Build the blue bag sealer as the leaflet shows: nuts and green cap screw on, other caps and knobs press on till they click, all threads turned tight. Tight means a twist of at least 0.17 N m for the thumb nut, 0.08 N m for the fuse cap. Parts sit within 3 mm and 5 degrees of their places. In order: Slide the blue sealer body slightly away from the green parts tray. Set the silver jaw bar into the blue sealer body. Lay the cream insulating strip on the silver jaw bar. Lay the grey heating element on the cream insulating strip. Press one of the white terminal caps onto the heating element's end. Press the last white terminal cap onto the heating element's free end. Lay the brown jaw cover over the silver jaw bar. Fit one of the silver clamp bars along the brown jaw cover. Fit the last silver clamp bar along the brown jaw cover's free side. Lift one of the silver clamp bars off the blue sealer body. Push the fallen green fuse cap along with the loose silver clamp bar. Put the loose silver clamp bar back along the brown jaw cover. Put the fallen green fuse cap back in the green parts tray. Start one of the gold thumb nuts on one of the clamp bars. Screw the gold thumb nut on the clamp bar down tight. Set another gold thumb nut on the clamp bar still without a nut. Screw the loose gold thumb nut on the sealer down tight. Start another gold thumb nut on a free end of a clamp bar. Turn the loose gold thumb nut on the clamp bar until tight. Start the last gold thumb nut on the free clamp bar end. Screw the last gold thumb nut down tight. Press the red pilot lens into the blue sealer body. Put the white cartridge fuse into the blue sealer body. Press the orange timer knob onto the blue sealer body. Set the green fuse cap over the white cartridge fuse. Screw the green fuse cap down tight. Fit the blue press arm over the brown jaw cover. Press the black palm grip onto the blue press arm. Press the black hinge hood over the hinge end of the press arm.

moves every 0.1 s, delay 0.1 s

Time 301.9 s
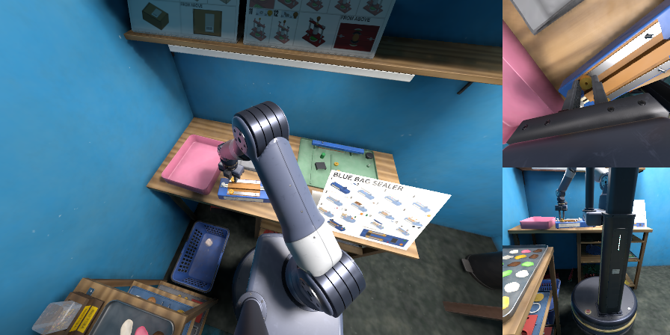C556 R478687358500600500577500436023e505560315 E514556

R500499499500560501500
R500499499500561501500
R500499499500561501500
R501499499500560501500
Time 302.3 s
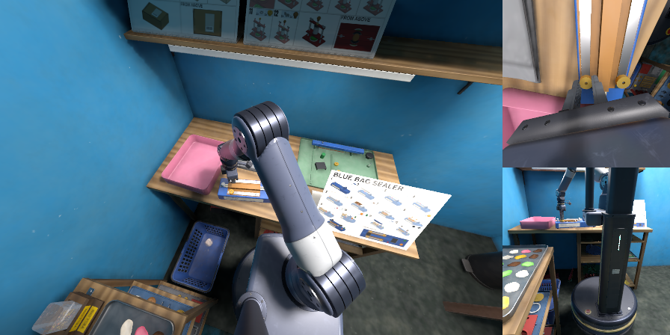C556 R478687358501600500498500400023e505560315 E514556

R501499499500560501500
R501499499500560501500
R500499499500560501500
R500499498500560501500
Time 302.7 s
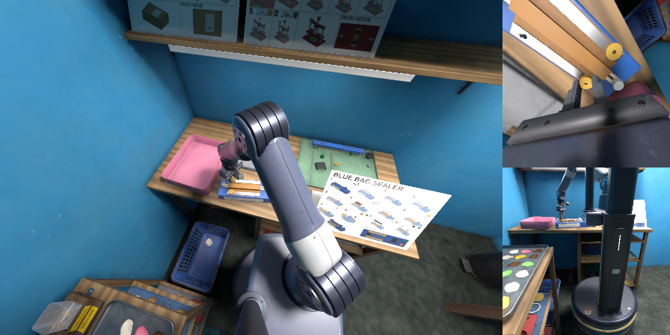C556 R478687358500600500421500439022e505560315 E514556

R500499498499560501500
R500499498499560501500
R500499498499560501500
R500499498500560501500
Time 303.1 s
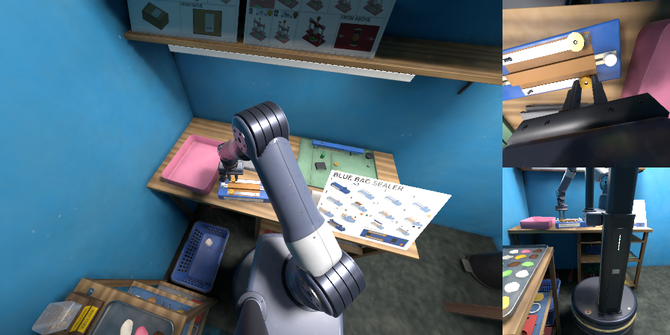C556 R478687358501600500403501524022e505560315 E514556

R500499498500560501500
R500499498500560501500
R499499498500560501500
R499499499500560502500
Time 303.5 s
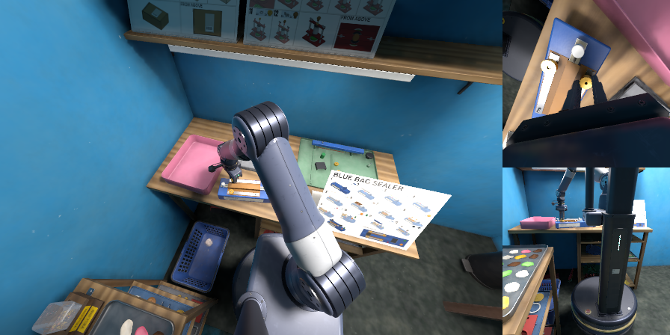C556 R478687358501600500458501591022e505560315 E514556

R499499499500560502500
R499499499500560501500
R499499499500560501500
R499499499500556501500
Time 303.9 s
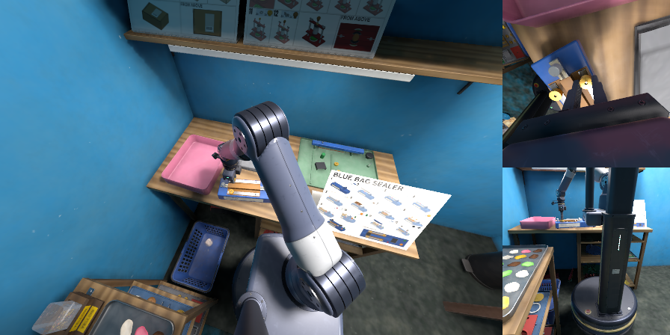C556 R478687358500600500545500589022e505560315 E514556

R499499499500535501500
R499499499501513501500
hold
hold
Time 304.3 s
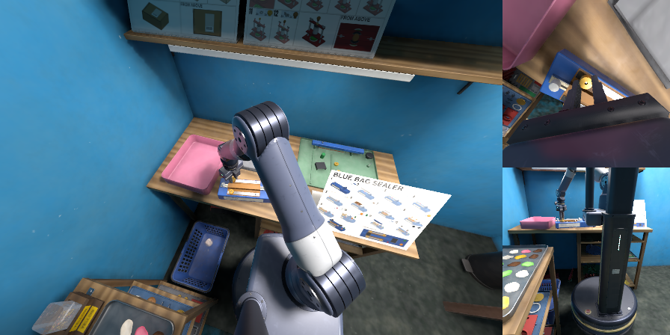C556 R478687358500600500570500571022e505560315 E514556

R499499499500475500510
R499499499500450500508
R500499499500440500500
R501499500501440500500
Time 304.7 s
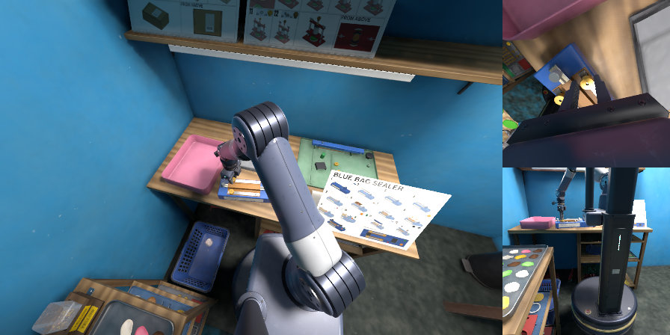C556 R478687358500600500520500598030e505560315 E514556

R501499500501440500500
R501499499500440500500
R501499499500439500500
R501499500500439500500
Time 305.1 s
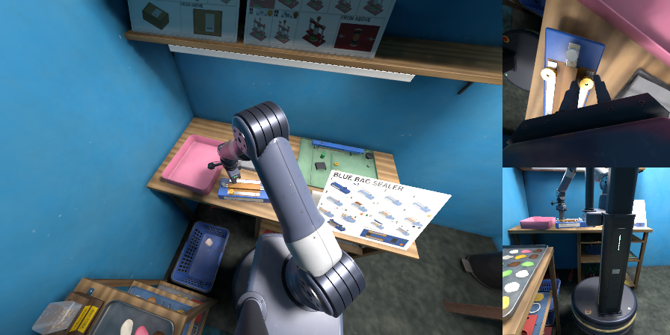C556 R478687358500600500436500576030e505560315 E514556

R501499499500440500500
R501500499500440499500
R501499499500440499500
R500499499500440500500
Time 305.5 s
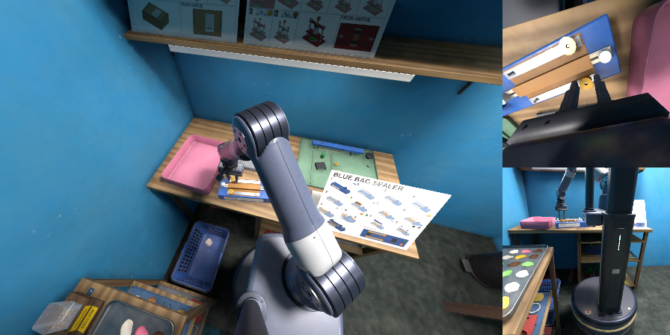C556 R478687358501600500400501497030e505560315 E514556

R500499500500440500500
R501499500501441500500
R501499499500440500500
R501499499500440500500
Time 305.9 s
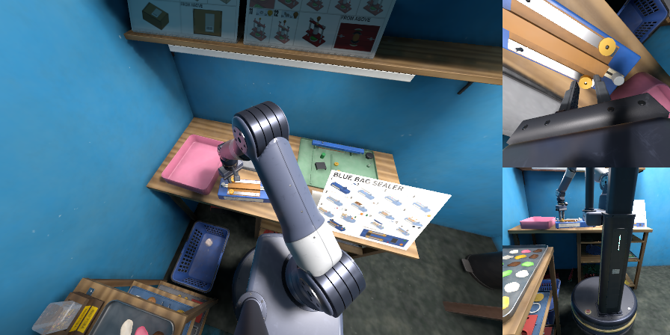C556 R478687358500600500440500420030e505560315 E514556

R501500499500440500500
R501500499501439500500
R501499499501440500500
R500499499500440499500
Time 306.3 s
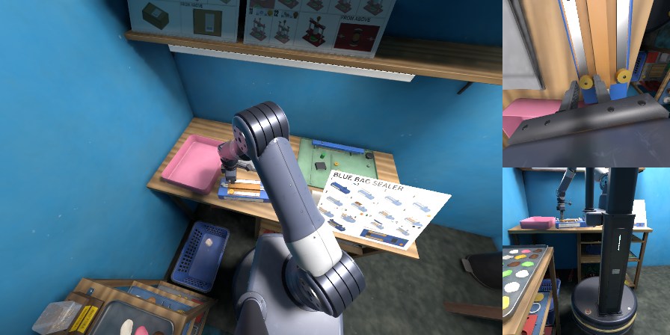C556 R478687358500600500525500403030e505560315 E514556

R500499499500440499500
R501500499500440500500
R501499500500441500500
R501499500501440500500
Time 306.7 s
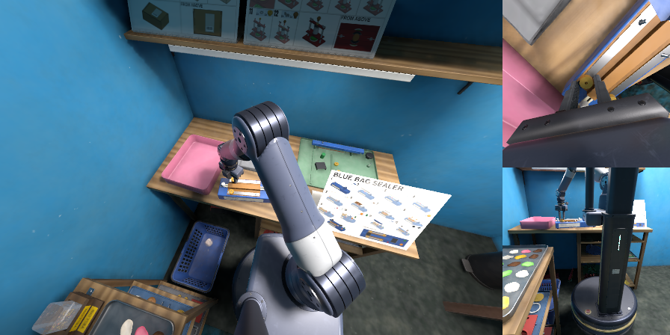C556 R478687358500600500591500458030e505560315 E514556

R500499499501439500500
R501499499500444500500
R501499499500466500500
R501499499500487500500
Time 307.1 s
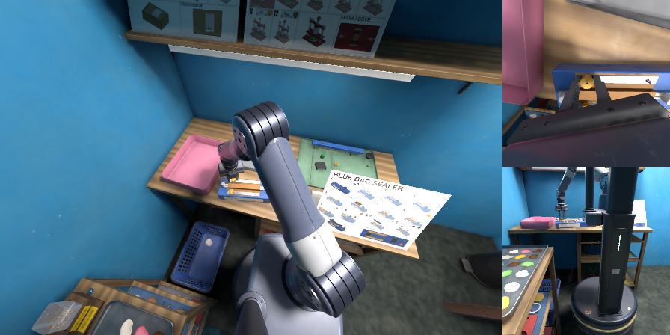C556 R478687358500600500595500531030e505560315 E514556

hold
hold
R501500500500525500470
R501500500500550500500
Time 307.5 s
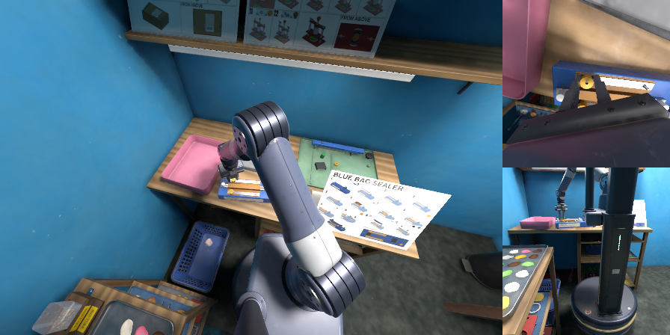C556 R478687358500600500598500520030e505560315 E514556

R501499499500560501500
R500499499500560501500
R500499499500560500500
R501499499500560500500
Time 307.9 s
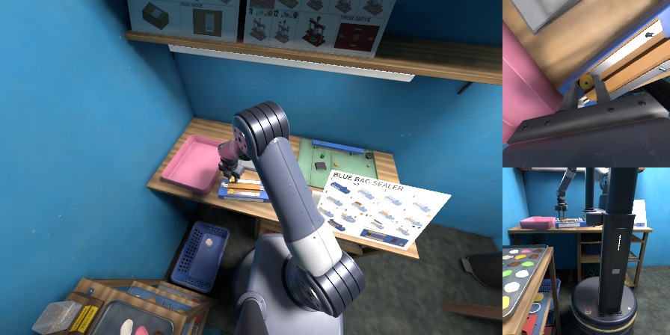C556 R478687358500600500577500436025e505560315 E514556

R501499499500560500500
R501499500500561501500
R501499499500560501500
R501499499500560500500
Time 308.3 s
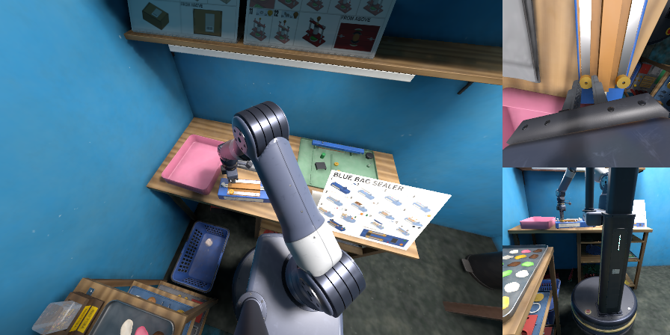C556 R478687358500600500498500400022e505560315 E514556

R501499499500560500500
R501499499500561501500
R501499498500560501500
R501499498500560501500
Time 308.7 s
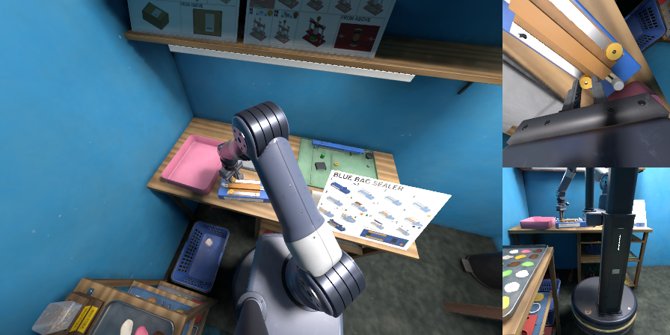C556 R478687358500600500421501439022e505560315 E514556

R500499498499561501500
R500499498499561501500
R500499498500560501500
R500499498500560501500
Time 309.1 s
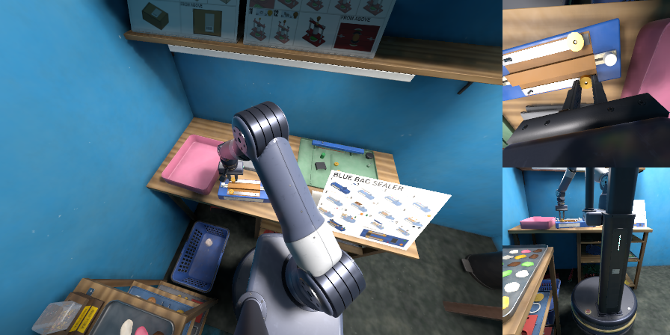C556 R478687358501600500403501524022e505560315 E514556

R500499498500560501500
R500499498500560502500
R499499498500560502500
R499499498500561501500
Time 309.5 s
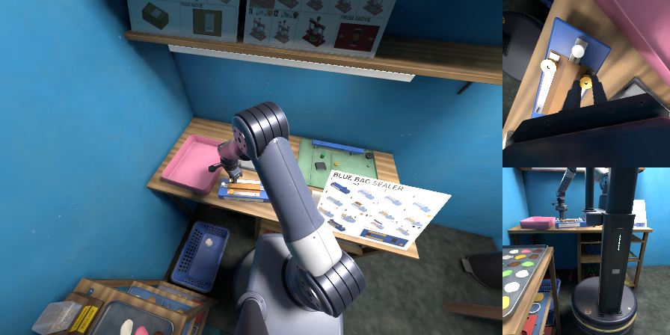C556 R478687358501600500458501591022e505560315 E514556

R499499499500561501500
R499499499500561501500
R499499499501560501500
R499499499501557501500
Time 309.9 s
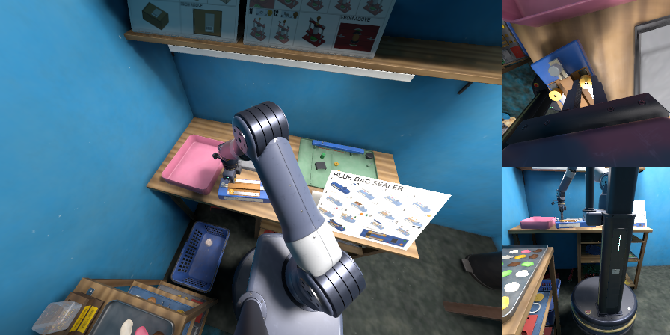C556 R478687358501600500545500589022e505560315 E514556

R499499499500535501500
R499499499500512501500
hold
hold
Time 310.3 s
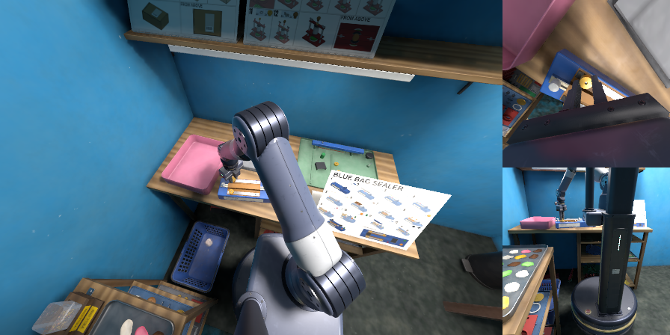C556 R478687358500600500571500571022e505560315 E514556

R499499500501475501510
R499499500501450500508
R500499499500440500500
R501499499500440500500
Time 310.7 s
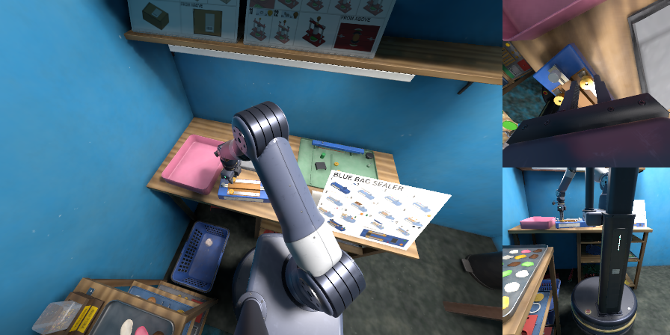C556 R478687358500600500520500598030e505560315 E514556

R501499499500440500500
R501499499500440500500
R500499499500439500500
R501499499500440500500
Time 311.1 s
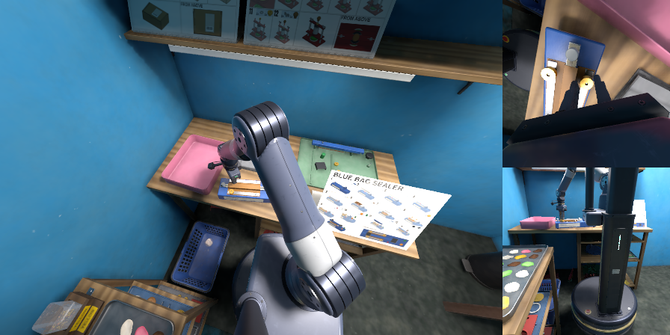C556 R478687358500600500436500577030e505560315 E514556

R501499499500440500500
R501499500500440500500
R500499500501440500500
R500500499501440500500
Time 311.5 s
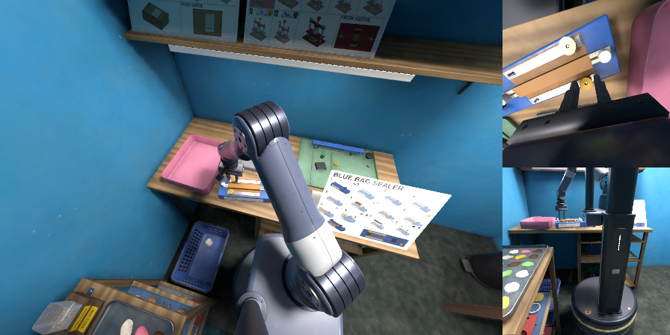C556 R478687358500600500400500497030e505560315 E514556

R501499499500441499500
R501499499500440499500
R501499499500440500500
R501499499500439500500
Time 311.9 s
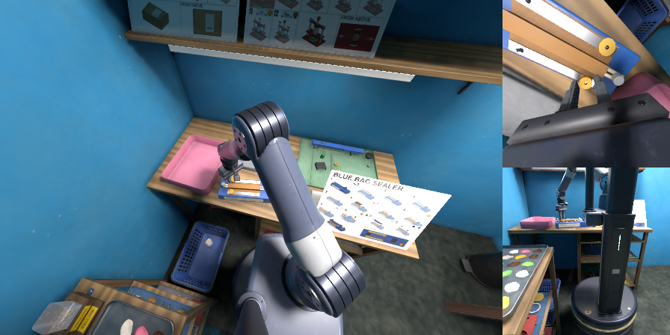C556 R478687358500600500439500421030e505560315 E514556

R501499500501439500500
R500500500501440500500
R500500499500439500500
R501499499500440499500
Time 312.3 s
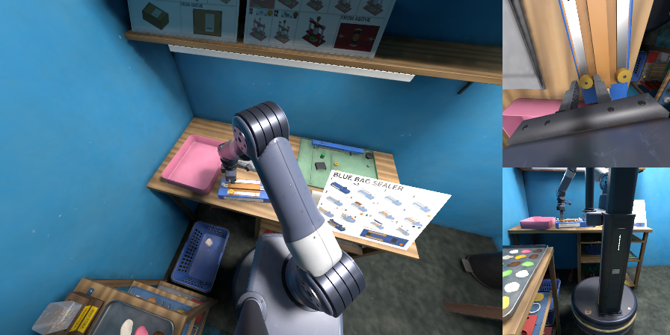C556 R478687358500600500524500403030e505560315 E514556

R501499499501440500500
R500499499501440500500
R501499499500440500500
R501499499500440499500
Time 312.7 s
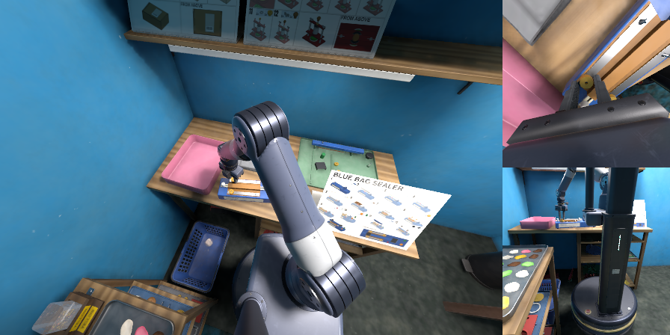C556 R478687358500600500591500459030e505560315 E514556

R501499500500440500500
R500499499500444500500
R501500499501465500500
R501500499501487500500
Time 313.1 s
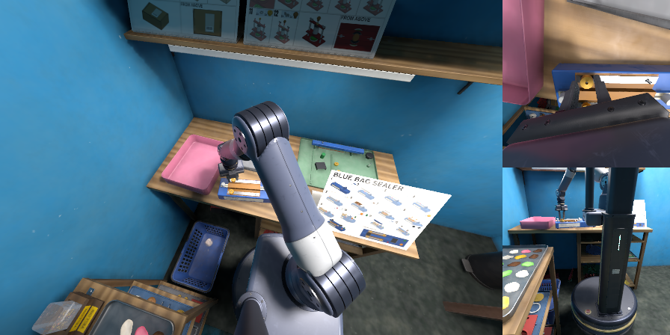C556 R478687358500600500595500532030e505560315 E514556

hold
hold
R501499499500525500470
R501499499500550501500
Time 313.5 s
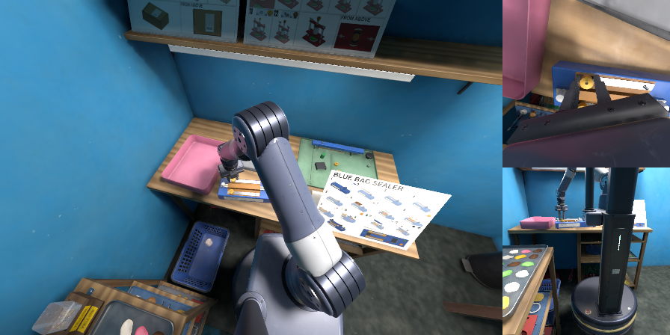C556 R478687358500600500598500520030e505560315 E514556

R500499499500559501500
R501499500499561500500
R501499500499561500500
R501499499500560500500
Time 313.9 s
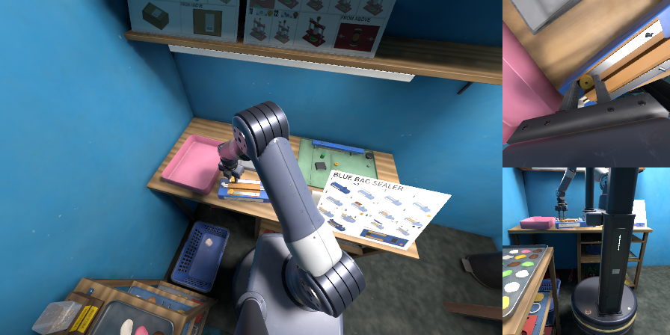C556 R478687358500600500577500436024e505560315 E514556

R500499499500560500500
R500499499500560501500
R500499499500560501500
R500499499500561500500
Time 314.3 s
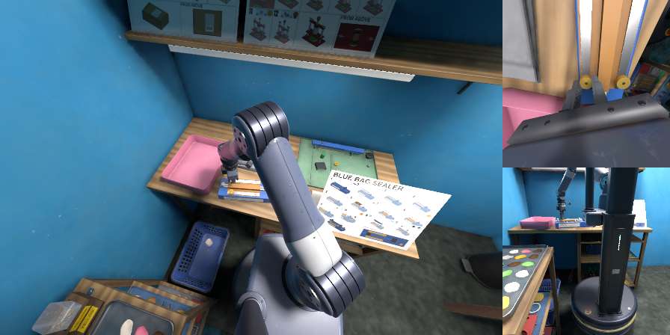C556 R478687358500600500498500400022e505560315 E514556

R500499499500560500500
R500499499500560501500
R500499499500560501500
R500499499500560501500
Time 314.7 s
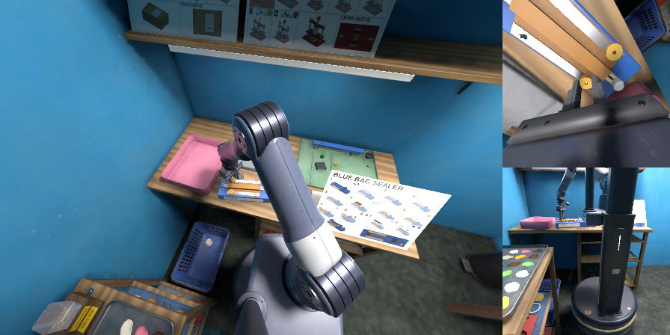C556 R478687358501600500421500439022e505560315 E514556

R500499499500560501500
R500499499500561501500
R500499499500560501500
R500499499500560501500
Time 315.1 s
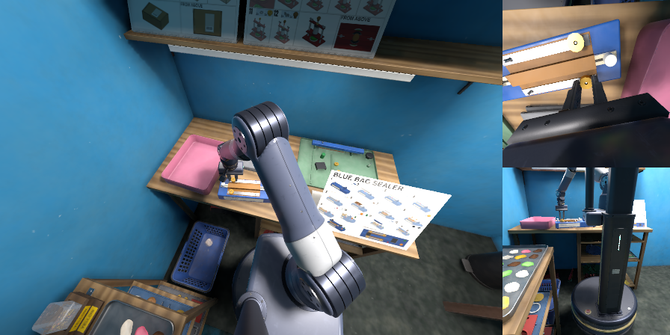C556 R478687358501600500403501523022e505560315 E514556

R500499499500561501500
R500499499500561501500
R500499499501560501500
R500499499501561501500
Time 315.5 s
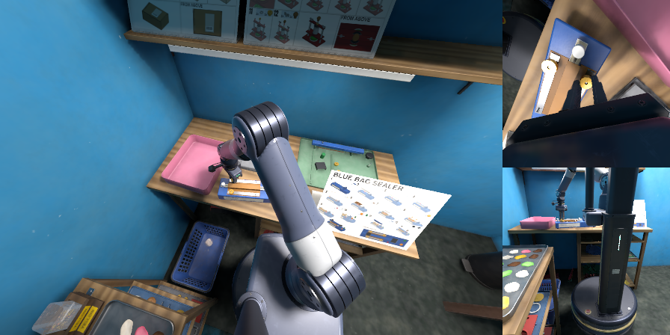C556 R478687358501600499458501591022e505560315 E514556

R500499499501560501500
R500499499501560501500
R500499499501561501500
R500499499501557501500
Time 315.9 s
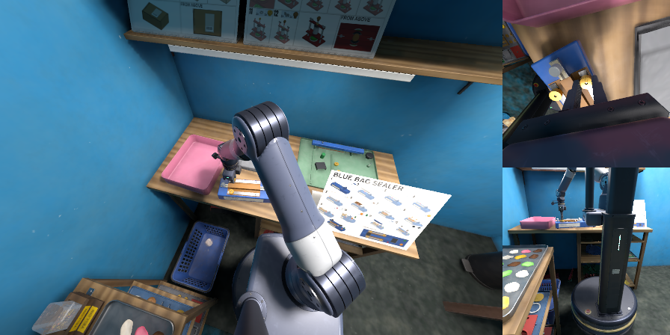C556 R478687358500600500545500589022e505560315 E514556

R500499499500536501500
hold
R500499499500503500500
hold
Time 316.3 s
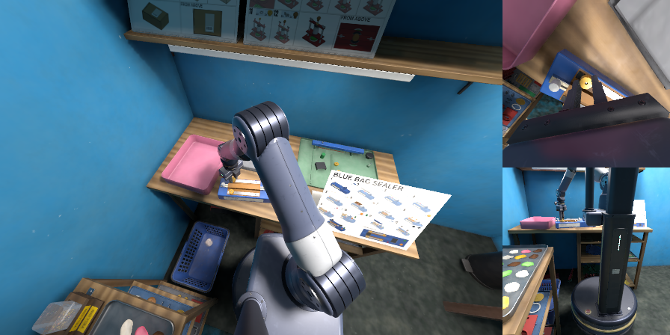C556 R478687358500600500570500571022e505560315 E514556

hold
R500499499500477500510
R500499499500453500508
R500499499500443500500
R501499499500443500500
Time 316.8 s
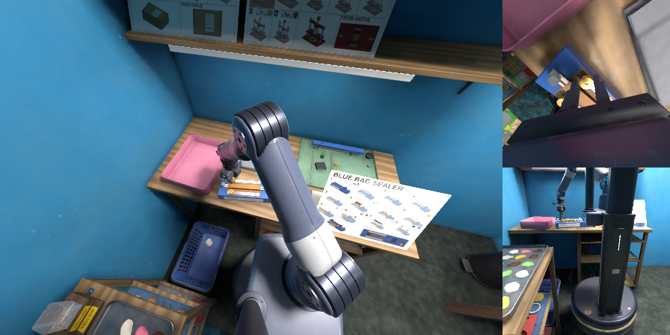C556 R478687358500600500533500595030e505560315 E514556

R501499499500443500500
R501499499500443500500
R501499499500443500500
R501499500500443500500
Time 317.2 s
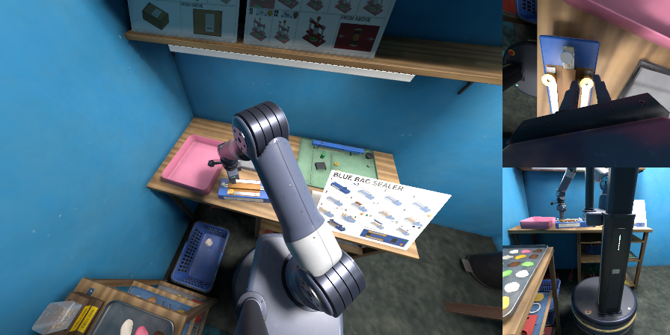C556 R478687358500600500450500587030e505560315 E514556

R501499500500443500500
R501499499500443500500
R500499499501443500500
R500500499501447500500
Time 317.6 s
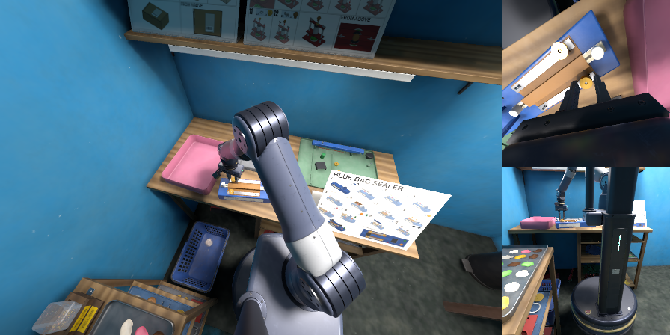C556 R478687358500600500402500520030e505560315 E514556

R501500499500466500500
hold
R501499499500498500500
hold
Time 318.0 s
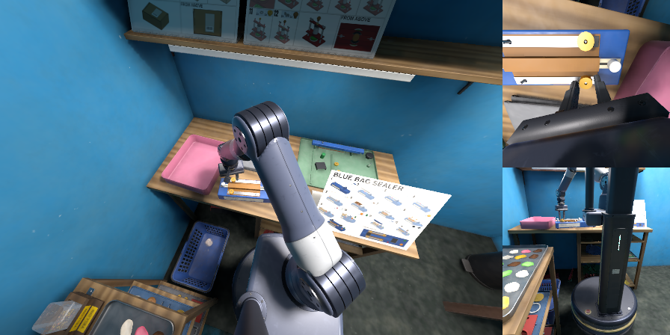C556 R478687358500600500402500479030e505560315 E514556

R500499499500504500470
R501499500500525500500
R501499500500546500500
R500499499500557501500
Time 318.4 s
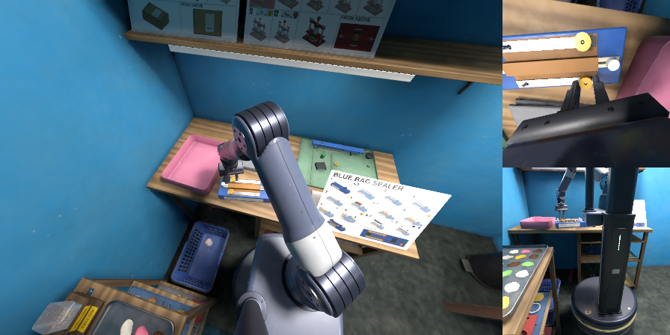C556 R478687358500600500400500504023e505560315 E514556

R500499499500559501500
R500499499500559501500
R500499499500560501500
R500499499500561500500
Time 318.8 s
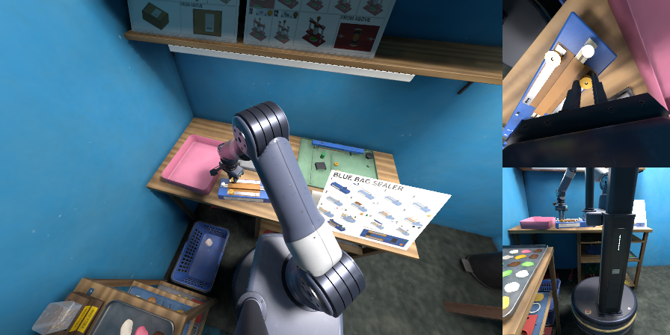C556 R478687358500600500436500577025e505560315 E514556

R501499499500557500500
R501499499500536500500
hold
R501499499500504500500
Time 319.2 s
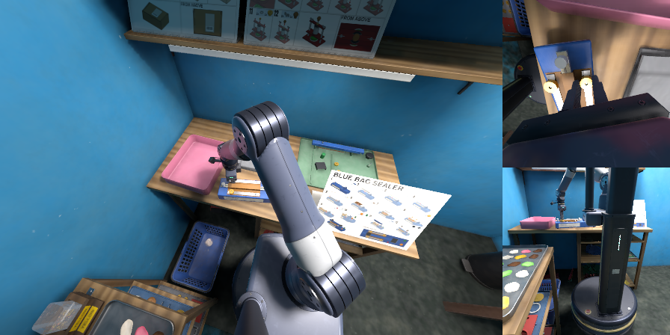C556 R478687358500600500495500600023e505560315 E514556

hold
hold
R501499499500502500515
hold
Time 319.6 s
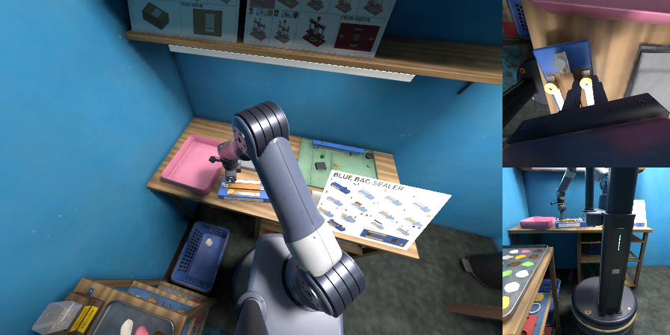C556 R478687358500600500495500600023e505560315 E514556

hold
hold
R501497500
R505487500500498500500
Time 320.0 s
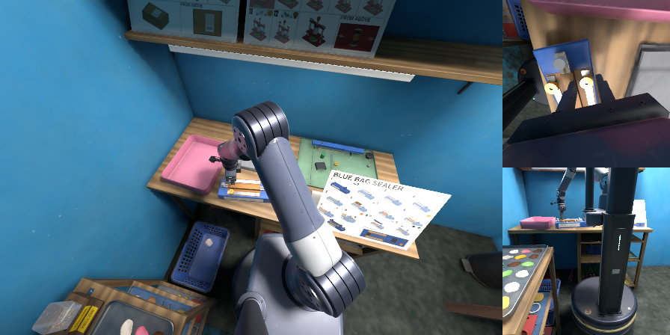C556 R478687358500600500497500600038e505560315 E514556

R513477502500494500500
R531482506500486500500
R549494511500479500500
R561502515500475500500
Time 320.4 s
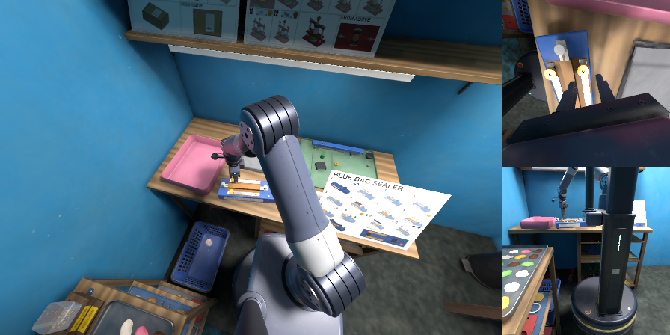C556 R487680360500600500482500598038e513554315 E514556

R566504516500473500500
R568504516500472500500
R569504515501471499500
R568505515501471499500
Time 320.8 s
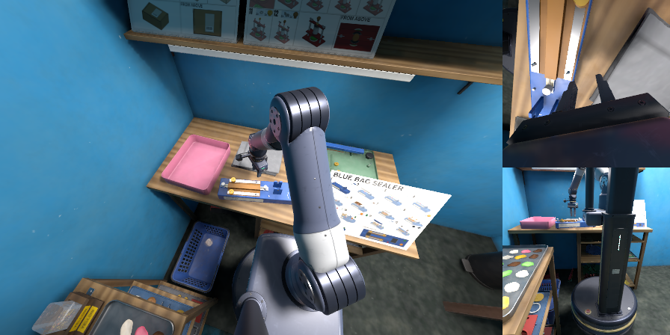C556 R515682367499600499445500583038e529554320 E514556

R568504516500471499500
R569504516500471499500
R568505515500471499500
R568504515500471499500
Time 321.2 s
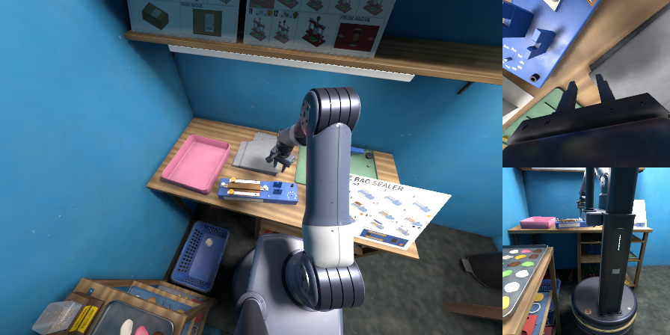C556 R544685373500600500415500553038e546557325 E514556

R569504515500471500500
R567504515501472500500
R567504515501471499500
R567504515500471499500
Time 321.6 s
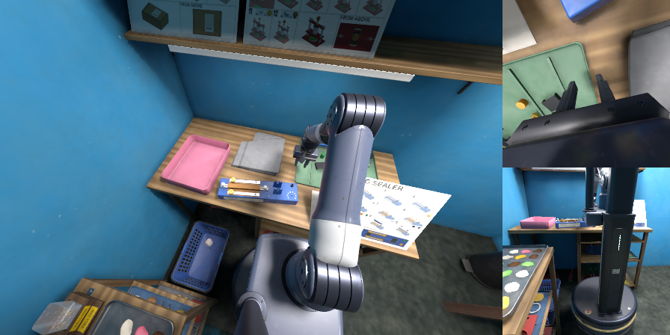C556 R573687380499600500401499513038e563564327 E514556

R568504515500471499500
R566504515500472499500
R562503514501474499500
R555504512501476499500
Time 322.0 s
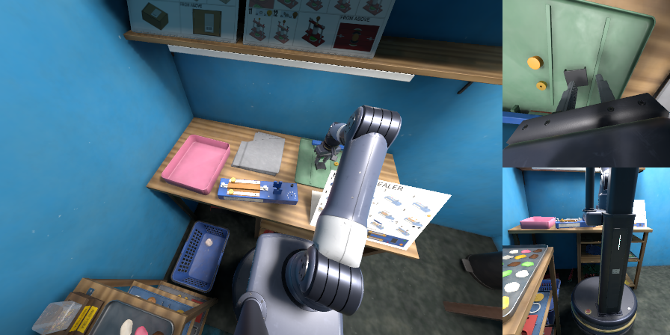C556 R602689387500600499404499471038e578576328 E514556

R548504510500479499500
R540504509500483499500
R531505507500486499500
R521507504500491500500
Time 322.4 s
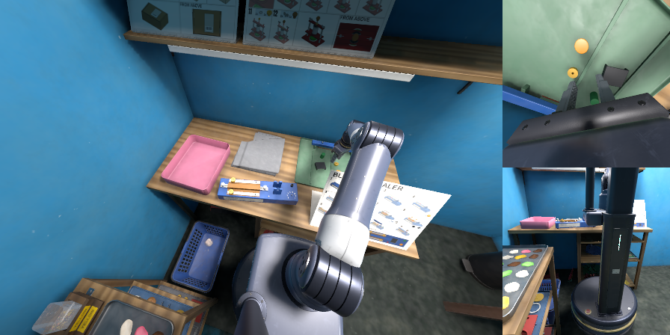C556 R622691391500600500417500445038e587589329 E514556

R512508502501495500500
hold
R501500500
hold
